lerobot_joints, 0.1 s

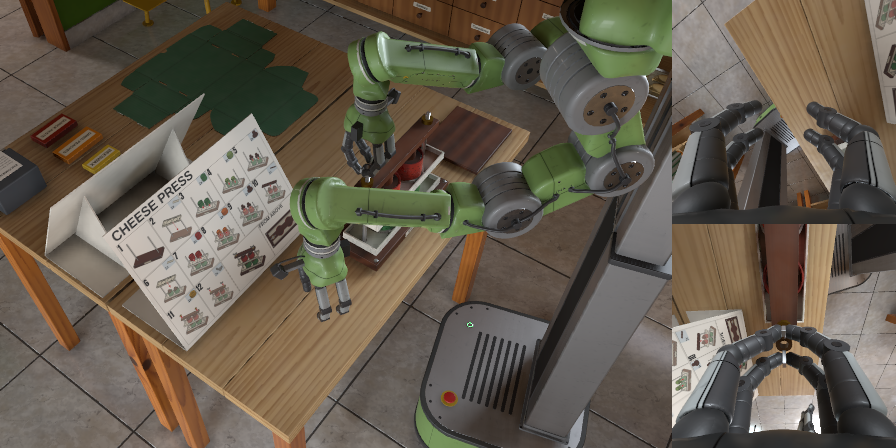R joints -42 -4 76 39 56 -143 -67, 423 108 271, 0 0 -100, -96 27 0, 0, tips 19 -7 146, 18 7 146, -18 7 146, -18 -7 146. L joints 30 -27 76 56 130 134 -125, 411 388 199, 0 0 -100, 70 -71 0, 49, tips 18 32 146, 18 -32 146, -18 -33 146, -18 33 146. Torso joints 830. Base. Camera 155 1017 1203, 22 -61 -76, -94 -35 0
{"right_j1.pos": -41.8, "right_j2.pos": -4.2, "right_j3.pos": 76.0, "right_j4.pos": 38.7, "right_j5.pos": 56.1, "right_j6.pos": -143.1, "right_j7.pos": -66.5, "right_grip.pos": 0, "right_thumb_x.pos": 18.6, "right_thumb_y.pos": -6.9, "right_thumb_z.pos": 145.8, "right_index_x.pos": 18.4, "right_index_y.pos": 7.2, "right_index_z.pos": 146.1, "right_middle_x.pos": -18.4, "right_middle_y.pos": 7.0, "right_middle_z.pos": 146.2, "right_ring_x.pos": -18.4, "right_ring_y.pos": -6.9, "right_ring_z.pos": 146.4, "left_j1.pos": 29.8, "left_j2.pos": -26.7, "left_j3.pos": 76.4, "left_j4.pos": 55.8, "left_j5.pos": 130.3, "left_j6.pos": 133.8, "left_j7.pos": -124.9, "left_grip.pos": 39, "left_thumb_x.pos": 18.1, "left_thumb_y.pos": 32.5, "left_thumb_z.pos": 146.4, "left_index_x.pos": 18.4, "left_index_y.pos": -32.3, "left_index_z.pos": 146.2, "left_middle_x.pos": -18.4, "left_middle_y.pos": -33.0, "left_middle_z.pos": 146.3, "left_ring_x.pos": -18.4, "left_ring_y.pos": 33.0, "left_ring_z.pos": 146.5, "t1.pos": 829.5, "forward.pos": 0.0, "left.pos": 0.0, "turn_left.pos": 0.0}

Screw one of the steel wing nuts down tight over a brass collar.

{"right_j1.pos": -41.7, "right_j2.pos": -4.6, "right_j3.pos": 76.1, "right_j4.pos": 39.0, "right_j5.pos": 56.1, "right_j6.pos": -143.1, "right_j7.pos": -66.7, "right_grip.pos": 0, "right_thumb_x.pos": 18.6, "right_thumb_y.pos": 14.1, "right_thumb_z.pos": 133.5, "right_index_x.pos": 18.4, "right_index_y.pos": -23.3, "right_index_z.pos": 126.8, "right_middle_x.pos": -18.4, "right_middle_y.pos": -23.0, "right_middle_z.pos": 127.2, "right_ring_x.pos": -18.4, "right_ring_y.pos": 24.3, "right_ring_z.pos": 126.1, "left_j1.pos": 29.6, "left_j2.pos": -27.0, "left_j3.pos": 76.6, "left_j4.pos": 56.1, "left_j5.pos": 130.2, "left_j6.pos": 133.9, "left_j7.pos": -124.7, "left_grip.pos": 39, "left_thumb_x.pos": 18.1, "left_thumb_y.pos": 32.7, "left_thumb_z.pos": 146.4, "left_index_x.pos": 18.4, "left_index_y.pos": -32.5, "left_index_z.pos": 146.2, "left_middle_x.pos": -18.4, "left_middle_y.pos": -33.3, "left_middle_z.pos": 146.3, "left_ring_x.pos": -18.4, "left_ring_y.pos": 33.3, "left_ring_z.pos": 146.5, "t1.pos": 829.6, "forward.pos": 0.0, "left.pos": -0.1, "turn_left.pos": 0.0}
